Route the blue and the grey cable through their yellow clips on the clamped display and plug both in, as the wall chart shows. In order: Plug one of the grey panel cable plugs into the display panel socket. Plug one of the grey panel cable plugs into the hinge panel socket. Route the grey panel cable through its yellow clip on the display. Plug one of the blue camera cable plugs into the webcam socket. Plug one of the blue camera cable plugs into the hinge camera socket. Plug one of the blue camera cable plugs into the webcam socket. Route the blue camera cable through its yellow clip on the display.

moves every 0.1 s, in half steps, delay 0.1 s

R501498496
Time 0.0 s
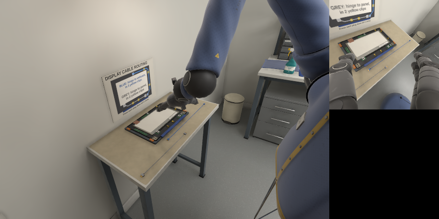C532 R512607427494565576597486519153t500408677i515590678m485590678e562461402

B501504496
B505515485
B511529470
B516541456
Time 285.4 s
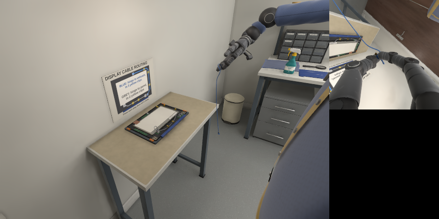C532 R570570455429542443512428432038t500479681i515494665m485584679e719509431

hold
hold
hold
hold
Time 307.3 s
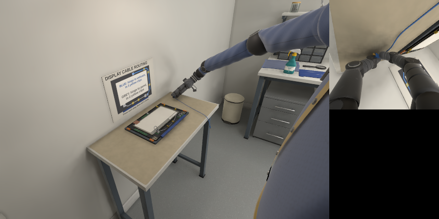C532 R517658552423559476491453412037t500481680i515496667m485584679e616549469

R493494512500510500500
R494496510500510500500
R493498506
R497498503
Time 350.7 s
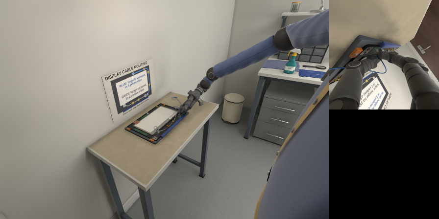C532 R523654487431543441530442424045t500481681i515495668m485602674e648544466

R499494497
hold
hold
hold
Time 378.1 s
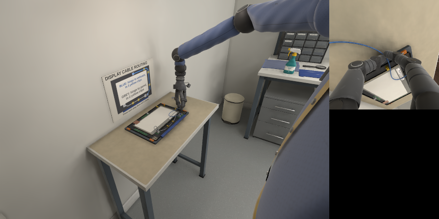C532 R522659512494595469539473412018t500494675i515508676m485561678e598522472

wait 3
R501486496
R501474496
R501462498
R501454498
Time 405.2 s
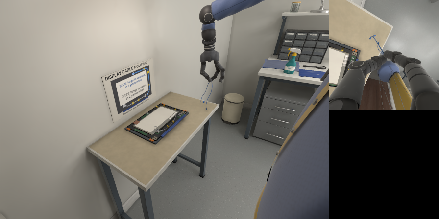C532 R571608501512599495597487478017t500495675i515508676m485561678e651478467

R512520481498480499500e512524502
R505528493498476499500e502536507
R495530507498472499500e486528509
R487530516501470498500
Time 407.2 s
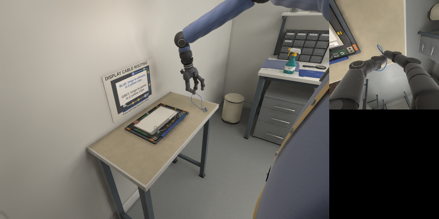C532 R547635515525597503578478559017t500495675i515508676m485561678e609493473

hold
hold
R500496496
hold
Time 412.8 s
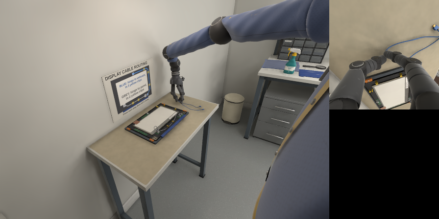C532 R520658533504597475561478424017t500495675i515508676m485561678e568532463

R504512491
R504506491
hold
hold
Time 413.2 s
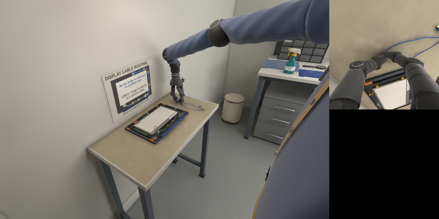C532 R520660533504597475561478424017t500495675i515508676m485561678e566535462

R504496491
hold
Rt500485501i500507502
Rt500484501
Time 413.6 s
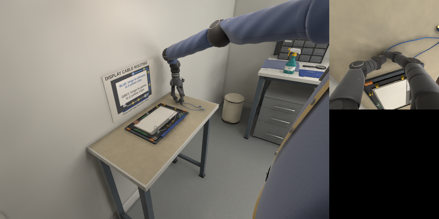C532 R520660533504597475561478424017t500495675i515508676m485561678e566535462

Rt500472507
Rt500472506
Rt500472505
Rt500471504
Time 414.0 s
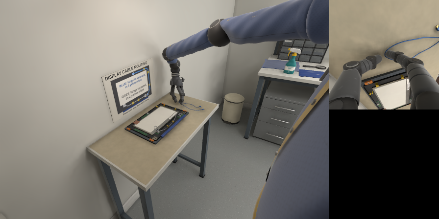C532 R520659533504597475561478423035t500480677i515514678m485561678e566534462

Rt500471502
Rt500471501
Rt500471501
Rt500471500
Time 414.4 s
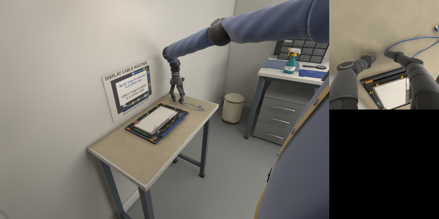C532 R520658533503597476561479423050t500465678i515514678m485561678e566534462

Rt500471499
Rt500471498
Rt500471497
Rt500471496
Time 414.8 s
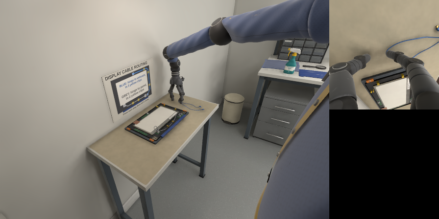C532 R519658534502597477561480423066t500449677i515514678m485561678e567533463

R516514476t500471495
R522512470t500473494e504506501
R528506466t500482496e514496508
R528494466t500495501e517488506
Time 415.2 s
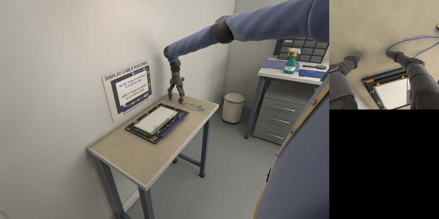C532 R519658533502598478561481423092t500423673i515514678m485561678e573531465

R526474465495502496500t500512507
R526454467498506495500t500512508
R524450471501510496500t500508506
R523462473506516496500t500495501
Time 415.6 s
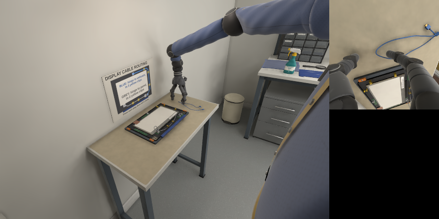C532 R524654528503597477559479422092t500424677i515514678m485561678e586523470

R520478476511522494500t500492499
R520490476514526492500t500493498
R520494476514528492500
R522494476516528493500
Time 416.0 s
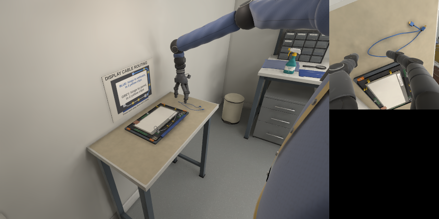C532 R528650523505599484547484413097t500418678i515514678m485561678e600518473

R520492476516528493500
R522494476516530491500
R520494476516530491500
R519496477516528493500
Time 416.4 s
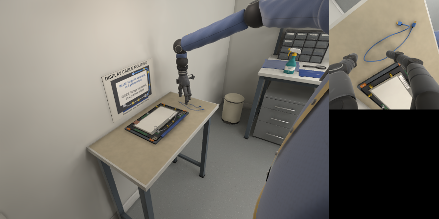C532 R533649519508600494526492404098t500417677i515514678m485561678e611517474

R519496477516528493500e513500501
R522496476516530491500e504496500
R520496476516530491500e503502499
R519496477516528491500
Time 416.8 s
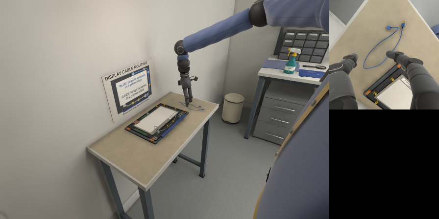C532 R537649515513599504505503400098t500417677i515514678m485561678e615516474

R519498477516528491500
R519494477518530492500e485494501
R522496476516530491500e474482501
R519494477516528491500e472488500
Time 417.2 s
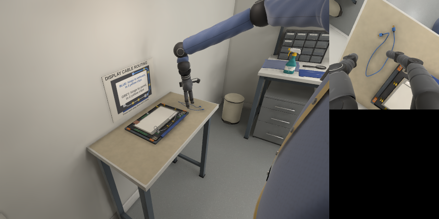C532 R542649511521597513484516403098t500417677i515514678m485561678e615516474

R519496477516528491500e466488500
R522498476516528491500e464486499
R526502476514526491500e473492498
R530504473511520494500e487504499
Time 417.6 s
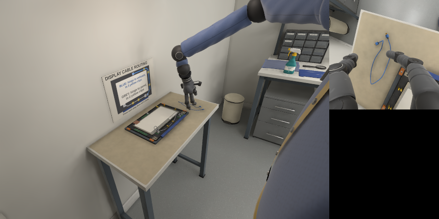C532 R546649507529594519466529410098t500417677i515514678m485561678e610511474

R538514469507514494500
R538516468503508497500
R526512478503504499500
hold
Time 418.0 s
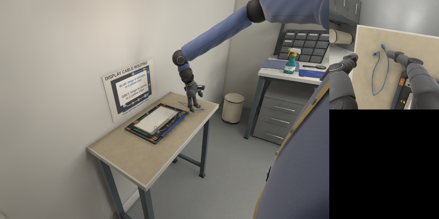C532 R554651502535591521458535417098t500417677i515514678m485561678e611512474

R500496496
hold
hold
hold
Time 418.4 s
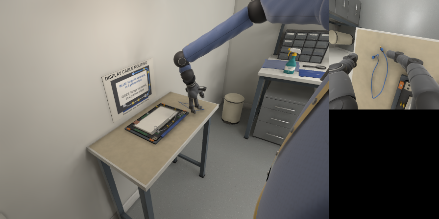C532 R555652501535591521457536417098t500417677i515514678m485561678e612512474

Rt500494500i500484492m500479500
Rm500483502
Rt500494499i500486492m500478498
Rt500497499i500493494m500478496
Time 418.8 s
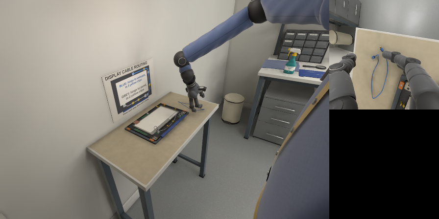C532 R555652501535591521457536417090t500411677i515501672m485545679e612512474

Rm500478495
Ri500498498m500481496
Rm500483497
Rm500484497
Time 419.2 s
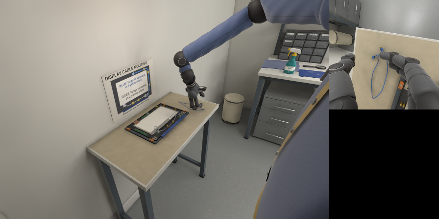C532 R555652501535591521457536417077t500409676i515497667m485522674e612512474

Rm500485496
Rm500485495
Rm500486495
hold
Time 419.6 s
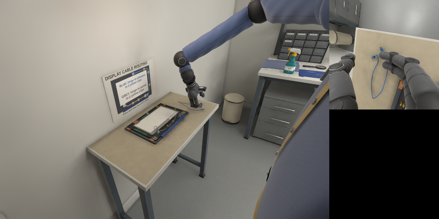C532 R555652501535591521457536417068t500409676i515496667m485504670e612512474

hold
hold
hold
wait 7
R502516501500490500500
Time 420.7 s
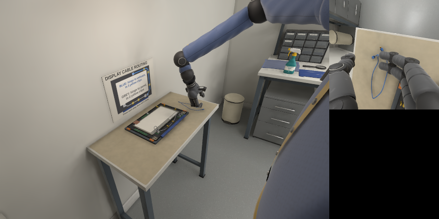C532 R555652501535591521457536417064t500409676i515496667m485496667e612512474

R503536503500480500500
R506540502500478500500
R502532501500482500500
R502524501502488501500
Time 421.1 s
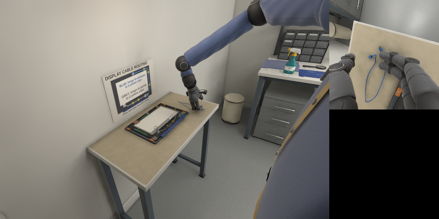C532 R555659502533591525468535412064t500409676i515496667m485496667e612515474

R501520498502492501500
R501514498
R499508497
R501504498
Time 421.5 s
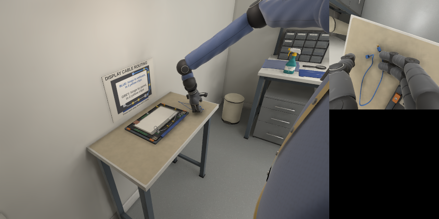C532 R555663502531591527472536411064t500409676i515496667m485494665e612518474

R501502498m500503503
Rm500506505
Rm500509507
R503500499500502500500m500512508
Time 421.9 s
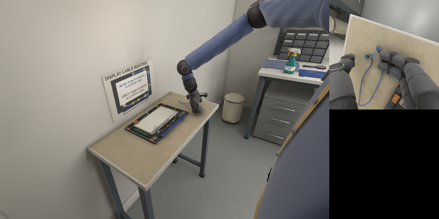C532 R555663502531591527472536411063t500409676i515496667m485493665e612518474

R507500492500514500500m500513508e487504499
R513502484499526497500m500515509
R517502479499532497500m500508505
R518502475498534499500m500504502
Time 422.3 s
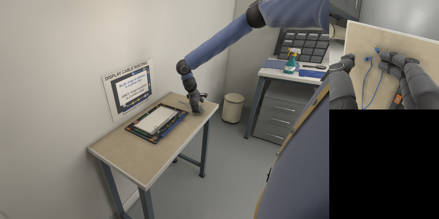C532 R557663500534591522459536416064t500409676i515496667m485494666e611518474

R520504476498536499500m500505503
R520504476499536497500m500503502
R518502475499534497500m500505503
R515500473499534497500m500508506e494512498
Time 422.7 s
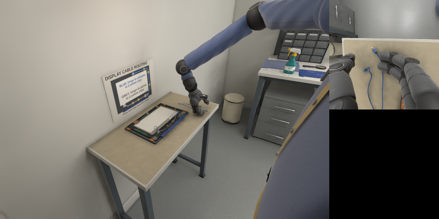C532 R560664496538591513440536429063t500409676i515496667m485492664e612521474

R516500474499534497500m500513508e487500499
R515500473498532499500m500515509e485490501
R512500481498522499500m500518510e489494500
Rm500520510
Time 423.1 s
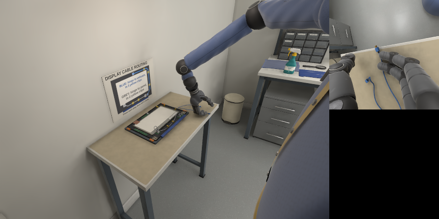C532 R562663491540591505427535441064t500409676i515496667m485494666e611519474

R504504495m500511506
Rm500504502
Rm500502502
Rm500503504
